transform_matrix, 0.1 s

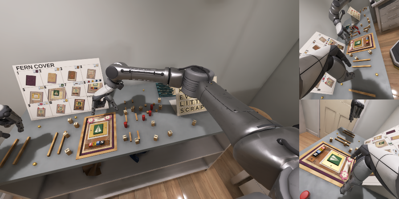R 613 113 73, -19 2 -98, 0 100 2, 72, tips 9 -9 133, 16 111 135, 7 47 80, -11 43 71. L 500 421 153, 0 0 -100, -50 87 0, 11, tips 15 -31 134, 17 -69 136, 7 -47 80, -11 -44 71. Base. Head -13 41. Camera 137 -17 540, 73 -17 -66, -23 -97 0
right matrix: -0.981 0.003 -0.192 0.613 -0.001 1.000 0.019 0.113 0.192 0.018 -0.981 0.073; gripper: 0.072; thumb: 0.009 -0.009 0.133; index: 0.016 0.111 0.135; middle: 0.007 0.047 0.080; ring: -0.011 0.043 0.071
left matrix: -0.866 -0.501 0.001 0.500 -0.501 0.866 0.000 0.421 -0.001 0.000 -1.000 0.153; gripper: 0.011; thumb: 0.015 -0.031 0.134; index: 0.017 -0.069 0.136; middle: 0.007 -0.047 0.080; ring: -0.011 -0.044 0.071
base: 0.000 0.000 0.000
head: -0.231 0.722

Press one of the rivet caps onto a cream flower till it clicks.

right matrix: -0.981 0.090 -0.174 0.590 0.086 0.996 0.030 0.117 0.176 0.014 -0.984 0.073; gripper: 0.059; thumb: 0.011 0.002 0.134; index: 0.016 0.104 0.136
left matrix: -0.866 -0.501 0.001 0.500 -0.501 0.866 0.001 0.421 -0.001 0.000 -1.000 0.153; middle: 0.006 -0.047 0.080; ring: -0.011 -0.043 0.071
